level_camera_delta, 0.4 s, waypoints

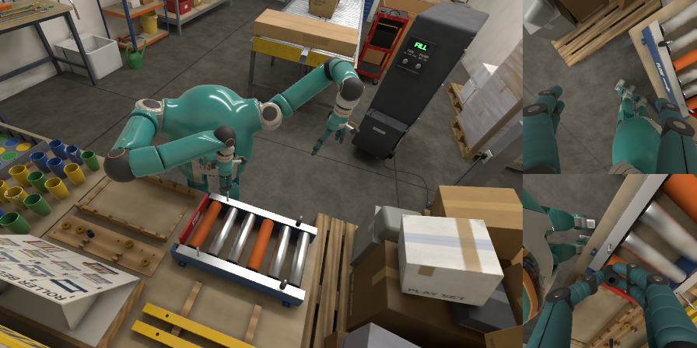R -55 739 605, -2 100 -1, 34 0 -94, 9, tips 0 -14 145, 12 12 147, -12 12 146. L 331 593 721, 0 100 0, -78 0 -62, 126, tips 0 75 145, 12 -74 147, -12 -74 147. Base. Camera 930, 9 73 67, 99 -12 0

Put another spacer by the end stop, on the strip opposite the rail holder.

R510503507501496499491t500507497i500495498m500494497 L499500500 B500500500
